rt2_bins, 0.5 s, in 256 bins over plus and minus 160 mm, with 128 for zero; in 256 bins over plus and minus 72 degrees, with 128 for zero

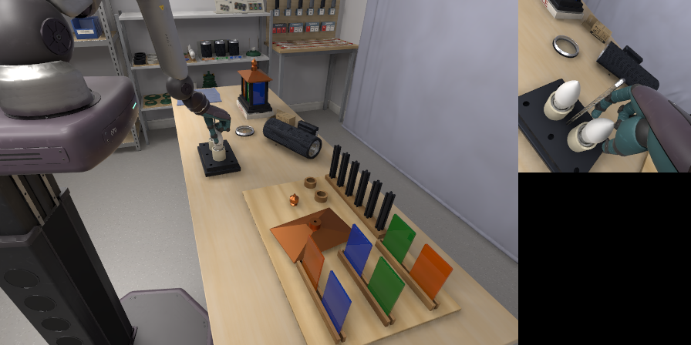R 296 409 122, 1 3 -100, 81 58 3, 11, tips -4 29 124, 33 65 125, 7 45 70, -10 42 61, -22 41 56. Base. Camera 367 -487 578, 7 82 -56, 100 -8 1

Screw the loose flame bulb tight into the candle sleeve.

0 128 128 128 128 128 128 255 137 133 128 122 122 127 128 128 128 128 128 128 128 128 128 128 128 128
